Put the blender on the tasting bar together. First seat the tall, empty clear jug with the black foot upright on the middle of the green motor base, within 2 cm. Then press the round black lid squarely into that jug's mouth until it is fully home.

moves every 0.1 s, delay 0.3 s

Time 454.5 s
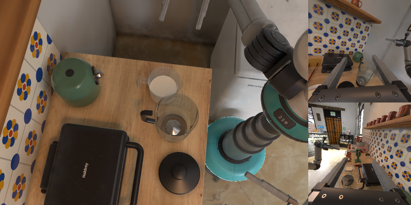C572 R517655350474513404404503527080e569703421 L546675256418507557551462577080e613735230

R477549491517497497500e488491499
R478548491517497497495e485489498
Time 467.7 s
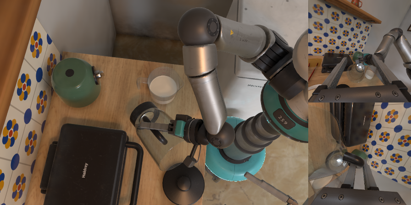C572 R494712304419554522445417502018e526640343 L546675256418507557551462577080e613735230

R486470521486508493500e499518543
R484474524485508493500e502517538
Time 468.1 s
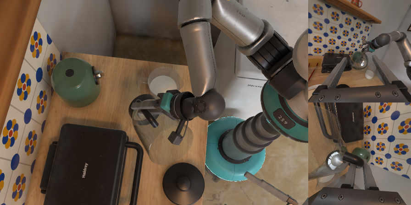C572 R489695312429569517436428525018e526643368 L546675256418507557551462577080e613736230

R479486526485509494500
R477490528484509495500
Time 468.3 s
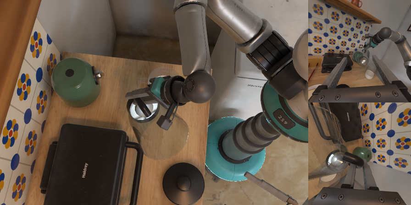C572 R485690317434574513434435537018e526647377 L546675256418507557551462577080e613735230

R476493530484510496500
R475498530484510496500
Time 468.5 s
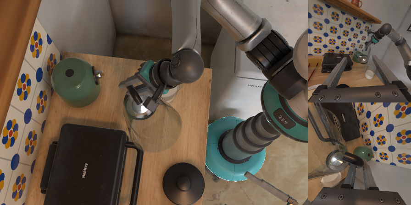C572 R481686323439579508433443548018e526652383 L546675256418507557551462577080e613735230

R472502531484510496500
R471507534484510496500
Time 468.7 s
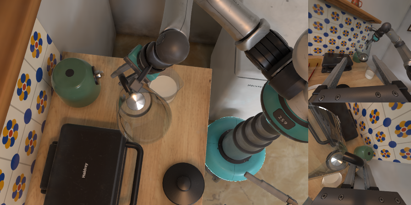C572 R476684329443582503435452559018e527657389 L546675256418507557551462577080e613735230

R469510535484511497500
R469512536484511498500
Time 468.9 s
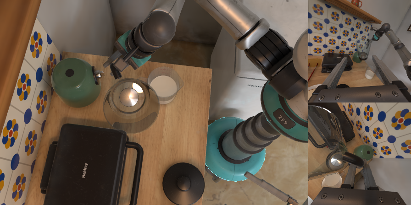C572 R470683336445583498439461569018e527662393 L546675256418507557551462577080e613735230

R470513533485510499500
R472513531486510500500
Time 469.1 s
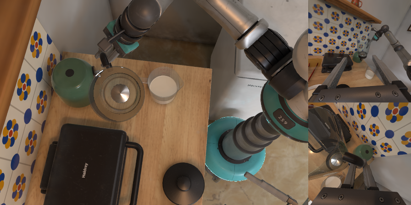C572 R463685343447584492443471577018e528668397 L546675256418507557551462577080e613735230

R475511528486509500500
R481508521489507500500
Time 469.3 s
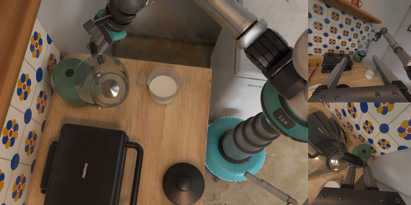C572 R456688351447584487450481584018e529673399 L546675256418507557551462577080e613735230

R488505513492505501500
R495501505
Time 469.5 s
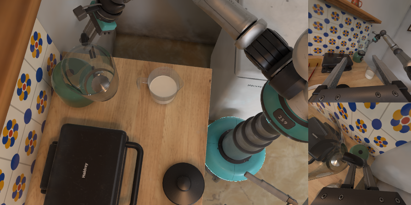C572 R449692358446583483456490589018e530676401 L546675256418507557551462577080e613735230

R499498501
hold
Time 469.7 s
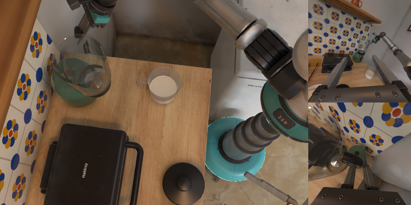C572 R444694364445581480461497592018e530678402 L546675256418507557551462577080e613735230

R502498499497500499500
R502498499496500499500
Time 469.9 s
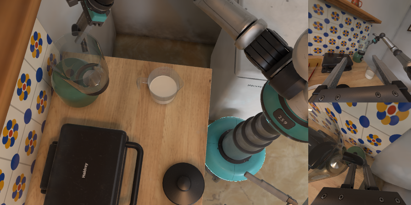C572 R443695365444580479463499593018e531679403 L546675256418507557551462577080e613735230

hold
hold
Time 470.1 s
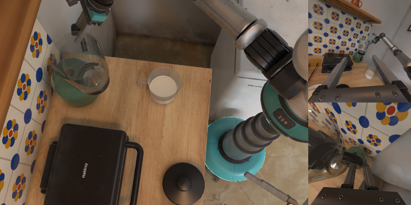C572 R442695365444580479463498593018e531679402 L546675256418507557551462577080e613735230

hold
R502497499497500499500
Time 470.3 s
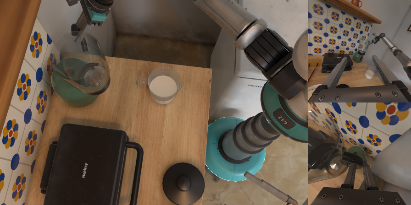C572 R443695365444580478463500593018e531679403 L546675256418507557551462577080e613735230

R497498502497500500500
R487499508497501501500
R477502514497502501500
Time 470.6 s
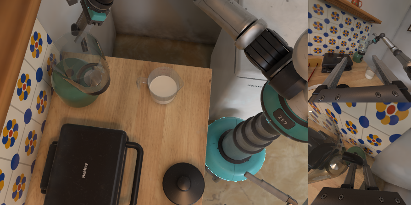C572 R443695365444580478463500593018e531679403 L546675256418507557551462577080e613735230

R467503520496503502500
R465504521496503502500
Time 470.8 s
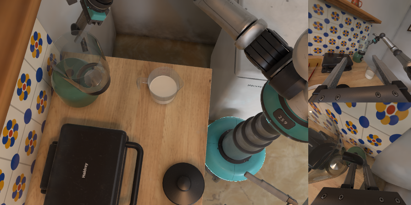C572 R442695366444580477463501593018e530679402 L546675256418507557551462577080e613735230

R469505519497503502500
R476507514498502502500
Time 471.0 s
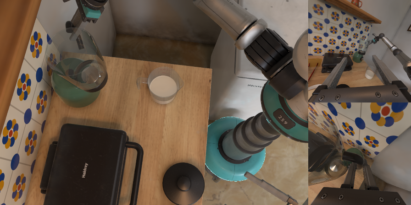C572 R437696369443579478464501593018e529677401 L546675256418507557551462577080e613735230

R486510509
R494512504497500501500
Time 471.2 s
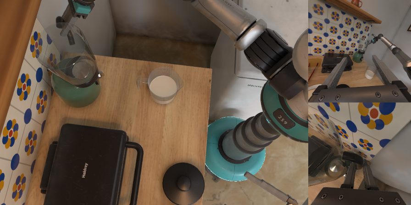C572 R429698374442578477466502594018e526674397 L546675256418507557551462577080e613735230

R499512501
R502508499
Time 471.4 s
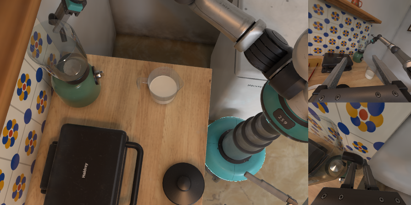C572 R423700377440577478468502595018e523673393 L546675256418507557551462577080e613735230

R503503499
hold
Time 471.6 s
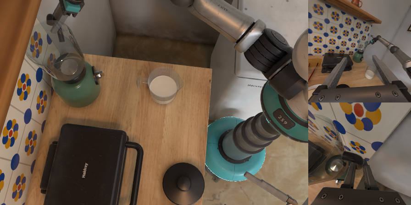C572 R421703378439577478468502595018e523674392 L546675256418507557551462577080e613735230

R501500500
hold
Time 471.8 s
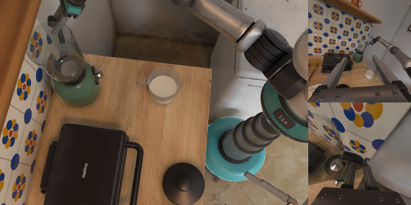C572 R421705378439576477468503595018e523675393 L546675256418507557551462577080e613735230

R500500499502500499515
R500499499
R504495502
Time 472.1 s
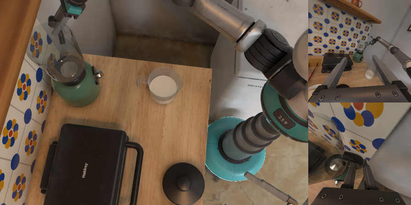C572 R421705378439576477468503595018e523675393 L546675256418507557551462577080e613735230

R511488506499501500500
R520479508499499500500
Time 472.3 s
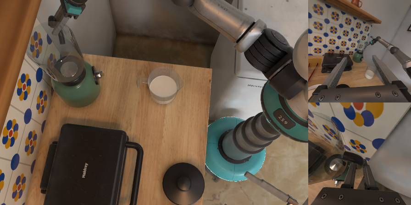C572 R421705378439576478468502595018e523675392 L546675256418507557551462577080e613735230

R528471508500497499500
R534469504500494499503
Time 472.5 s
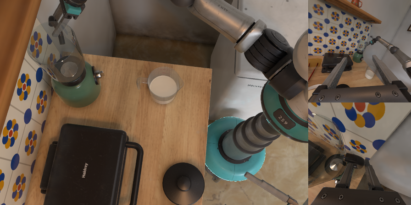C572 R421704378440577478468502595033e523674393 L546675256418507557551462577080e613735230

R540470499500490500500
R544478490501488500500
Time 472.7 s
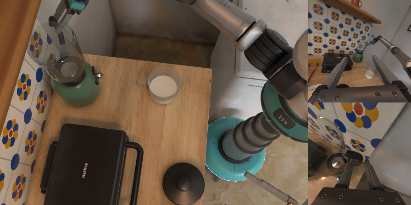C572 R425699380439576477467502595033e526675396 L546675256418507557551462577080e613735230

R546489479501487499500
R544499470501486499505
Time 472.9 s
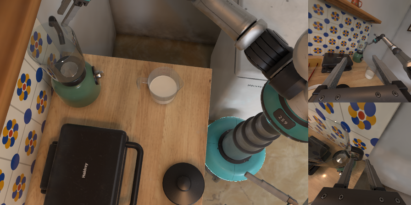C572 R433692381440576475464502593036e529676400 L546675256418507557551462577080e613735230

R541507465501486500500
R538513461500487500500
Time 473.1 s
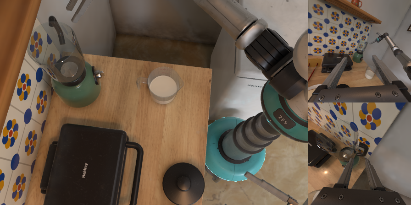C572 R442687379442576470456501590036e532680404 L546675256418507557551462577080e613735230

R535517459500488499500
R532520457500488499504
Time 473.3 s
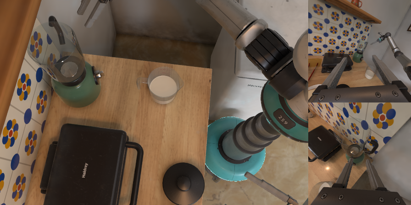C572 R452686373445576466447500585041e535684407 L546675256418507557551462577080e613735230

R529521457500488499500e504511502
R528522457500488499500e503510501
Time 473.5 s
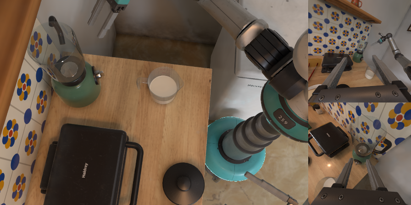C572 R461689365448576461439499579041e537689409 L546675256418507557551462577080e613735230

R526522456500489499500e501506500
R526523456500490500505
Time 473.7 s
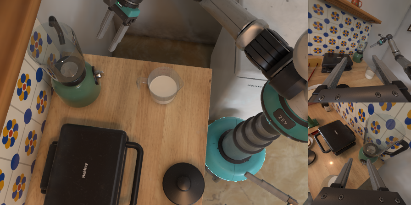C572 R468693356452576457433499574045e539691410 L546675256418507557551462577080e613735230

R524523456500490500500
R523522456500489500503
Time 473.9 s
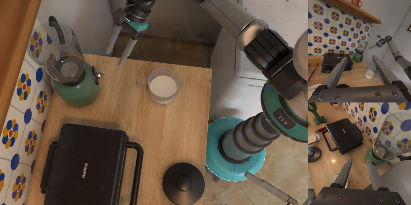C572 R474698347456577453427499568045e539694410 L546675256418507557551462577080e613735230

R523521455499489500500
R523521455499489500504
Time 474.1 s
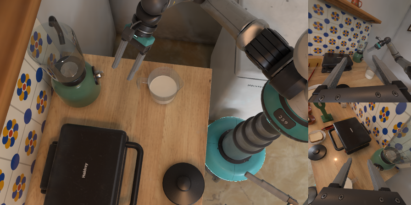C572 R480703337460577450422499562050e539694410 L546675256418507557551462577080e614735230

R522521456499489500500
R523521455498488500505
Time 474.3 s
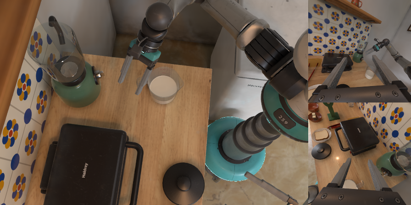C572 R485708327464577448417499555053e538692409 L546675256418507557551462577080e613735230

R524521457497488500500
R526524458497487501503
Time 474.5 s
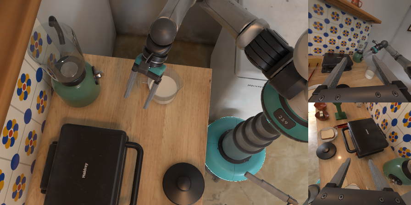C572 R490712317468577444413499549057e536689408 L546675256418507557551462577080e613735230

R527526460496487501500
R528527461495487501503
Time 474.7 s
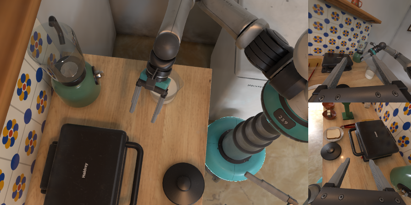C572 R495717307474576441409500541062e533685405 L546675256418507557551462577080e613735230

R527528462495487501500
R527529463496487501503
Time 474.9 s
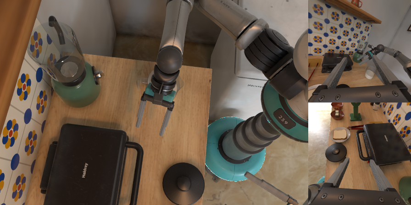C572 R501722298479575437405500532065e529682401 L546675256418507557551462577080e613735230

R528530463496487501500
R528528465495488501500
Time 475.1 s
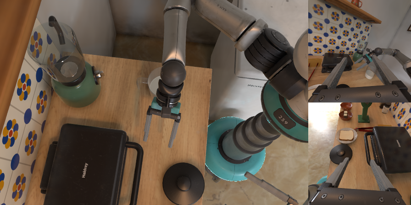C572 R507728289485573433402501522068e525680396 L546675256418507557551462577080e613735230

R527525468495488501500
R522520474496490501503
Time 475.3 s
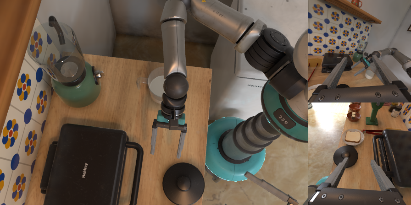C572 R513735281492571430401501512071e520678389 L546675256418507557551462577080e614735230

R516515481497493500500
R509509489498496500500
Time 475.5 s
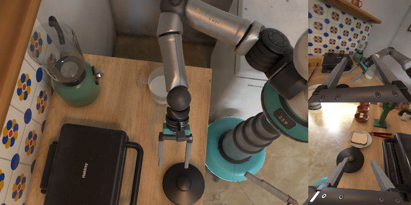C572 R520741273498568427400501503071e516679381 L546675256418507557551462577080e614735230

R503503496499498500500
hold
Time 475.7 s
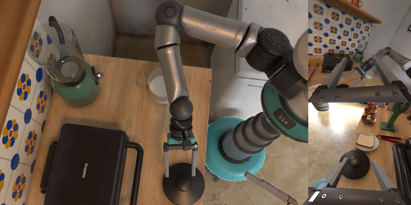C572 R525746267504566425400500495074e513682375 L546675256418507557551462577080e613735230

hold
hold
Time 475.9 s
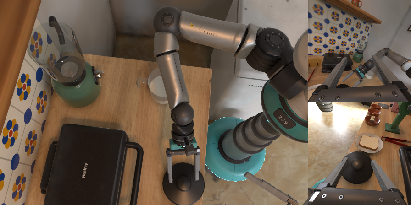C572 R527748265507565424400500491074e512684372 L546675256418507557551462577080e614735230

hold
hold
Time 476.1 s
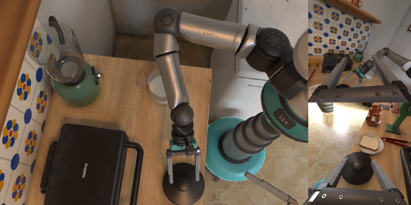C572 R528748264508564424400500490074e512684372 L546675256418507557551462577080e614735230

R499502500
hold
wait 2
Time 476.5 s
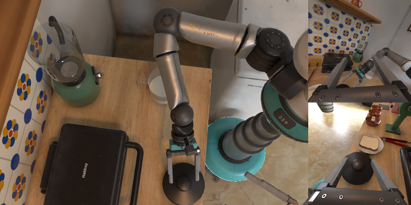C572 R528748265507564424400500490074e512684372 L546675256418507557551462577080e613735230

R502510497
R503520494
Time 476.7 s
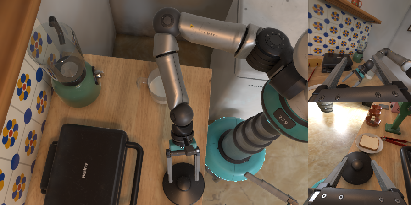C572 R527748264507564424400500490074e512684372 L546675256418507557551462577080e613735230

R503525493
R504525493
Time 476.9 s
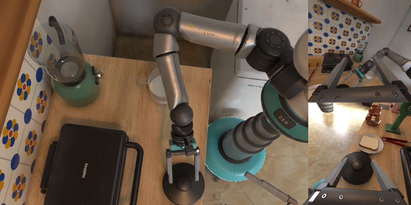C572 R527748264507564424400500490074e512684372 L546675256418507557551462577080e613735230

R502522496e500517492
R501517499e500510495
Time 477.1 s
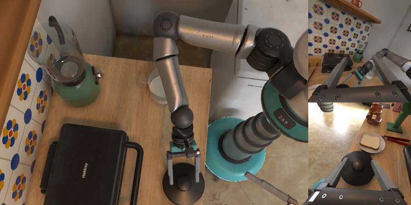C572 R528753263508565424400500490074e511688370 L546675256418507557551462577080e613735230

R500509500
R500503501
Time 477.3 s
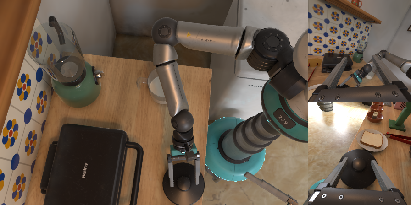C572 R529758262508564424400500490074e511693368 L546675256418507557551462577080e613735230

hold
R499503501501500501460
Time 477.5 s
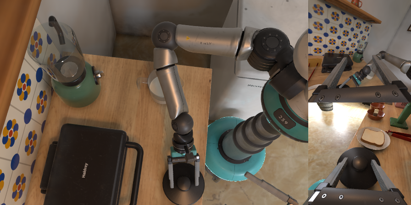C572 R529762261508564424400500490074e511695367 L546675256418507557551462577080e613735230

R499503501501500501460
R499503501501500501460
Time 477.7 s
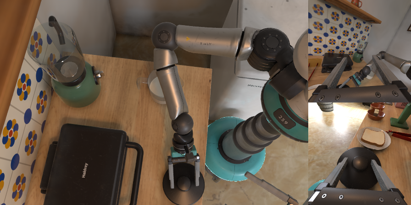C572 R529762261508564423400501490074e511695367 L546675256418507557551462577080e613735230

R499503501501500501460
R500503501501500501460
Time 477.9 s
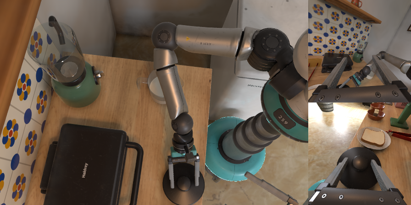C572 R529762261508564423400501490068e511695367 L546675256418507557551462577080e613735230

R500503501501500501490
R500503501501500501490
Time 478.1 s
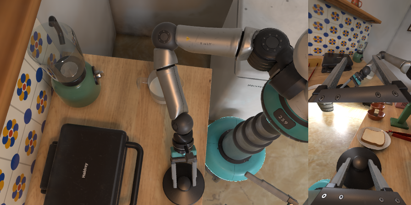C572 R529762261508564423400500490050e511695367 L546675256418507557551462577080e613735230

R500503501501500501490
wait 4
R500492501
R499480501
R497464501500502500500
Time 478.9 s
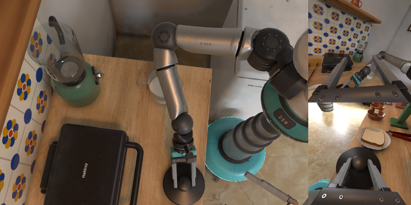C572 R529762261508564423400500490050e511695367 L546675256418507557551462577080e613735230

R495456504500504499500
R490452509499505500500e505469519
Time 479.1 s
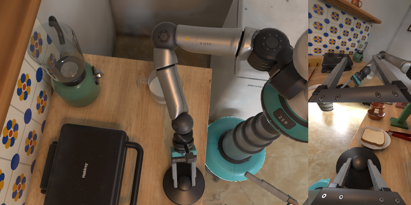C572 R529761261507564424400500490050e511694367 L546675256418507557551462577080e613735230

R485453515499506500500
R480456520500507500500
